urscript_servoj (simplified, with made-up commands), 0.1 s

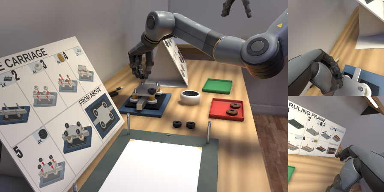R joints 38 53 -32 133 40 -98 62, 529 -144 293, 0 0 -100, 100 0 0, 96, tips 17 -13 122, 29 106 123, 6 107 125, -18 107 121. L joints 17 39 -10 93 36 -66 8, 631 359 101, -1 1 -100, -99 12 1, 20, tips 17 -28 123, 25 -65 125, 6 -64 124, -13 -42 57. Torso joints 702. Camera -95 1139 395, 64 -69 -34, -74 -68 0
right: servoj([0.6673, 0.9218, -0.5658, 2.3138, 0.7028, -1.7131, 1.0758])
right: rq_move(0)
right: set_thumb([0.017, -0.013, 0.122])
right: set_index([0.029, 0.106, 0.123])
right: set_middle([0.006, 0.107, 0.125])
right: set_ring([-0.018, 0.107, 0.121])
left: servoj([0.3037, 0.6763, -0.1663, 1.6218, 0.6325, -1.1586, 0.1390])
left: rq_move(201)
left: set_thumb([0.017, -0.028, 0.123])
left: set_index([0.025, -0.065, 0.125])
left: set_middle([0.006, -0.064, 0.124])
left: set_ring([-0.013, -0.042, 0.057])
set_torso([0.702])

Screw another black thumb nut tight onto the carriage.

left: servoj([0.3028, 0.6747, -0.1680, 1.6177, 0.6316, -1.1538, 0.1370])
left: rq_move(240)
left: set_thumb([0.018, -0.041, 0.119])
left: set_index([0.024, -0.057, 0.122])
left: set_middle([0.006, -0.058, 0.122])
left: set_ring([-0.013, -0.041, 0.057])
